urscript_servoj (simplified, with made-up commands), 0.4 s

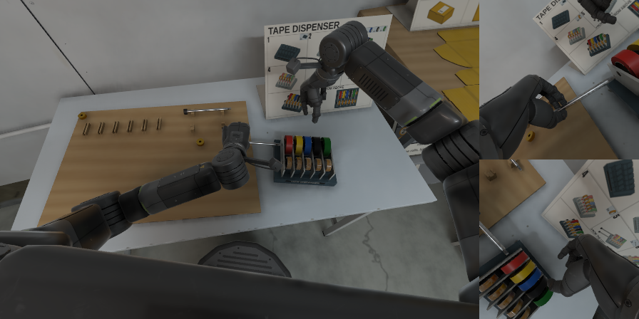R joints 69 26 -64 77 59 -91 23, 537 -145 136, -39 -20 -90, 85 29 -44, 29, tips 15 17 124, 15 78 126, 6 44 74, -10 40 66, -21 39 59. L joints 28 22 -62 112 -22 -80 68, 463 49 66, 39 2 -92, -92 -5 -39, 5, tips 15 -36 124, 24 -56 126, 6 -56 125, -10 -43 56, -22 -42 51. Torso joints 297. Base. Head 7 58. Camera 78 8 621, 50 7 -87, 12 -99 0
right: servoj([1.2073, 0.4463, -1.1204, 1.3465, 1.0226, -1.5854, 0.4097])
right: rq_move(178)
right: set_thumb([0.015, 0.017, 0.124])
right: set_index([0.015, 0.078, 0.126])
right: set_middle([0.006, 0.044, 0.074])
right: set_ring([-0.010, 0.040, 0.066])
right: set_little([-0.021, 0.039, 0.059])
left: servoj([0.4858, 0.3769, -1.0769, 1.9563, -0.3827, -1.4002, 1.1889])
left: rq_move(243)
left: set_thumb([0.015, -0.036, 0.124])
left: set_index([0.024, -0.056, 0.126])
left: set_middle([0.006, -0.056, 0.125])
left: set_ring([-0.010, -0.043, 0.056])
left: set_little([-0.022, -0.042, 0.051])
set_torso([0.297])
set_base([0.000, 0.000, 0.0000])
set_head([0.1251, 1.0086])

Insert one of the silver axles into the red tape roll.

right: set_index([0.014, 0.077, 0.125])
right: set_middle([0.006, 0.044, 0.075])
right: set_little([-0.022, 0.039, 0.060])
left: servoj([0.4918, 0.3345, -1.0858, 1.9295, -0.3989, -1.4132, 1.1851])
left: rq_move(255)
left: set_thumb([0.017, -0.054, 0.118])
left: set_index([0.022, -0.046, 0.122])
left: set_middle([0.006, -0.049, 0.122])
left: set_little([-0.021, -0.042, 0.050])
set_base([0.000, 0.000, -0.0001])
set_head([0.1223, 1.0084])
